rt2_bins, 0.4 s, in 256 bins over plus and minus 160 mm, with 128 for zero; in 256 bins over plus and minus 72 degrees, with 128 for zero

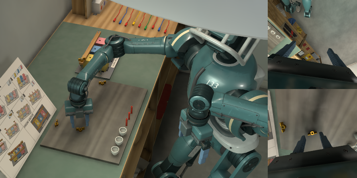R 533 -229 58, 0 0 -100, -97 25 0, 48. L 323 263 345, 0 0 -100, 0 100 0, 110. Base. Camera 879 947 1336, -34 -67 -66, -91 42 4

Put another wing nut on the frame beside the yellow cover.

0 128 128 111 128 128 131 144 128 128 128 128 128 128 0 128 128 128
